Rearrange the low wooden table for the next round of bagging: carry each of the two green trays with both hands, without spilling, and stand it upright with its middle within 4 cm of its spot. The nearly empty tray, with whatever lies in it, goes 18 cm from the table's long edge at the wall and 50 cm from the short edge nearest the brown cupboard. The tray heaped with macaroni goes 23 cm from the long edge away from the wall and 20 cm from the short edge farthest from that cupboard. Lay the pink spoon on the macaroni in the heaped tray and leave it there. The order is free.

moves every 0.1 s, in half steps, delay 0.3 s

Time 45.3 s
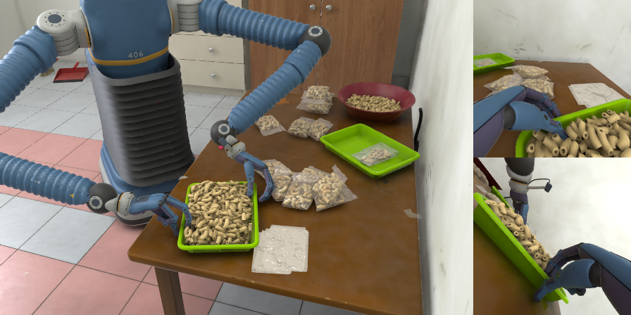C532 R451696476564574482576435499034t515517644i523565642m506566642r492531570e286636512 L504697508496571429400495501029t514482644i523437642m506437642r489436637e564611622

R501464501 L501462501t500498500
R503446503 L500440503r500500501
R506434503t500498500i500503500m500502500 L500424506t500502500i500498500m500498500r500497500e509466511
R513426501t500497500m500503500 L500416511t500505500i500495500m500495500r500495500e510460515
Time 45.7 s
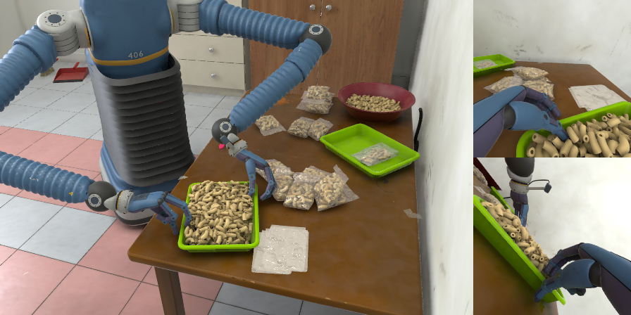C532 R451693475564574482576435500034t515517644i523565642m506566642r492531570e285635511 L506694508496571429400495501028t514480644i523437642m506437642r489437637e565610623

R520430503t500498500m500502500 L500418514t500502500i500499500m500498500r500498500e510460515
R521438504t500497500i500503500m500503500 L502428516t500503500i500497500m500497500r500497500e509468517
R517448503 L502442513t500505500i500495500m500495500r500495500e506476514
R508466500 L500464506
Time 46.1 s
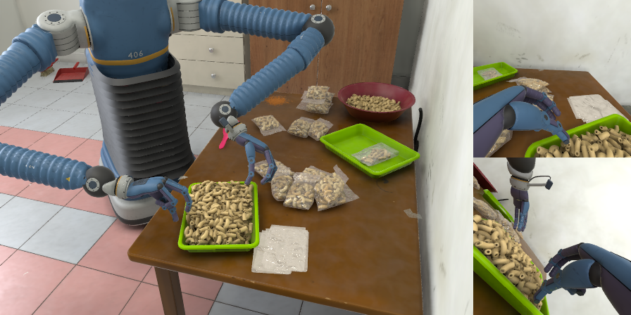C532 R453680475564574482576434500039t515514644i523568642m506569642r492531570e285629510 L506679509496571429400495501034t514483644i523434642m506434642r489433637e567602626

L500488503
hold
L499496501
L499494501
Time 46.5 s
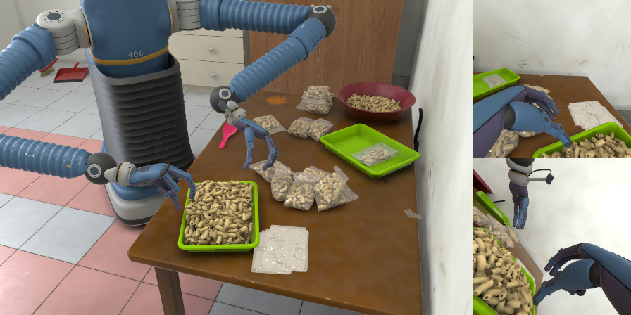C532 R456671475564574482576435500044t515512644i524571642m507571642r492531570e287624507 L506669511496571429400495501043t514488644i523429642m506429642r489429637e568596629

R500496503
R501500501
R503500503
hold
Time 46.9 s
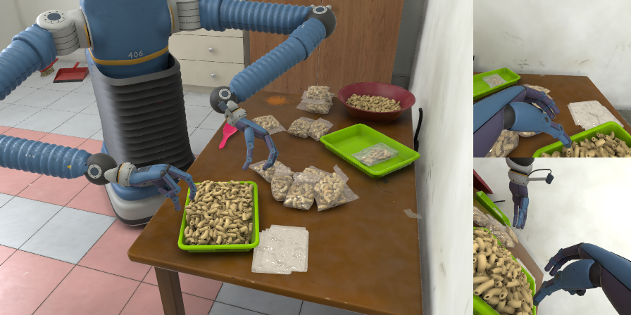C532 R456671475564574482576435499044t515512644i524571642m507571642r492531570e287624507 L506669511496571429400495501044t514488644i523429642m506429642r489428637e568596629

hold
hold
R503496525501500501500 L504492504t501502500i500499500m500499500r500499500
R508496555 L510488507i500498500m500498500r500498500
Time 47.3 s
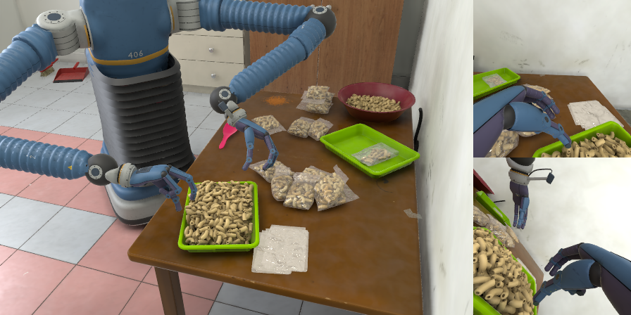C532 R456672476564574482576435499044t515512644i524571642m507571642r492531570e287624507 L506669511496571429400495501044t514488644i523429642m506429642r489428637e568596629

R514496583503500506500 L516484510t500503500i500497500m500497500r500496500
R517494597506502511500 L518480510i500498500m500498500r500498500
R518490604509504514500 L520478511t500504499i500496500m500496500r500496500
R517492606510504515500 L520478511t500502500i500498500m500498500r500498500
